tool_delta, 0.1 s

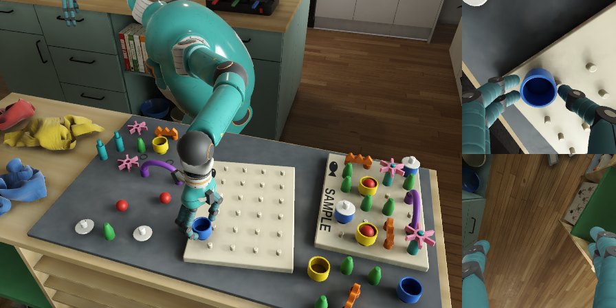R -664 603 1604, 0 100 -1, 14 -1 -99, 126, tips 0 -75 146, 12 74 147, -12 74 147. L -82 736 603, -1 100 -2, 69 2 72, 49, tips 0 33 145, 12 -33 147, -12 -32 146. Base. Camera 1661, -1 65 76, 100 2 0

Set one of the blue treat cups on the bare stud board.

L500500504500500500476t500490500i500509499m500508499 B500500500
